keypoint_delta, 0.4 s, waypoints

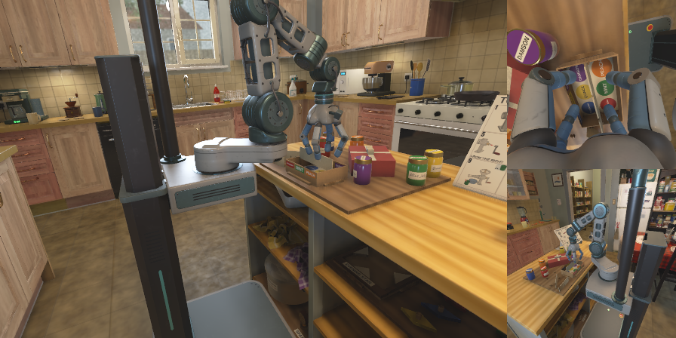R 221 252 890, 0 100 0, -84 0 54, 76, tips 0 -48 158, 46 0 158, 0 47 158, -47 0 158. Base. Camera 365, -2 32 95, 100 6 0

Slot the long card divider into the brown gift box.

R484493537465499462533500535t500498500i503500500m500503500r497500500 B500500500
